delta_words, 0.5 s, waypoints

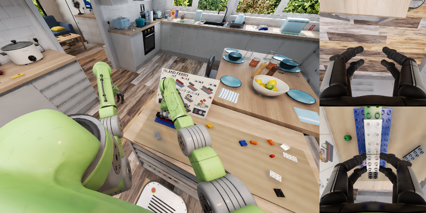R 46 604 462, 1 100 0, -38 0 -92, 25, tips 19 -19 146, 18 22 146, -18 21 146, -18 -20 146. L -293 538 495, 0 100 0, -42 0 -91, 43, tips 18 30 146, 18 -29 146, -18 -30 146, -18 30 147. Base. Camera 684, 0 75 66, 100 0 0

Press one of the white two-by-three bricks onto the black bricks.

R right 1 down 20 near 1 tipaway 0 close 15t500525488i500464482m500466483r500533484 L right 0 tipaway 0 open 1t500500500i500500500m500501500r500501500 B500500500
